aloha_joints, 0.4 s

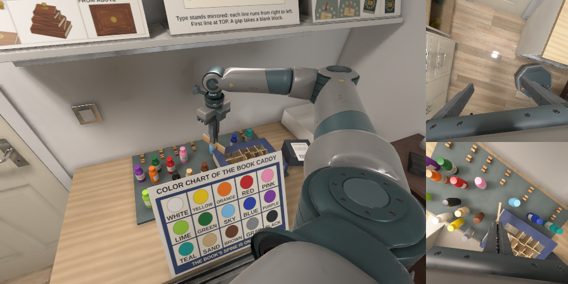R joints 81 73 -85 107 -94 86 34, 529 -481 176, 1 0 -100, 0 -100 0, 3. L joints -3 108 5 112 107 -85 23, 436 545 332, 0 0 -100, 0 -100 0, 128. Torso joints 824. Base. Head -45 42. Camera 113 -59 696, 52 -53 -67, -71 -71 0
[-0.054, 1.884, 0.090, 1.956, 1.874, -1.483, 0.394, 1.00, 1.408, 1.275, -1.484, 1.862, -1.645, 1.507, 0.589, 0.02, 0.824, 0.000, 0.000, 0.000, -0.786, 0.732]

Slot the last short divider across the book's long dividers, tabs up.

[-0.061, 1.886, 0.094, 1.954, 1.875, -1.481, 0.394, 1.00, 1.316, 1.477, -1.504, 1.975, -1.670, 1.408, 0.853, 0.00, 0.823, 0.000, 0.000, 0.000, -0.785, 0.732]
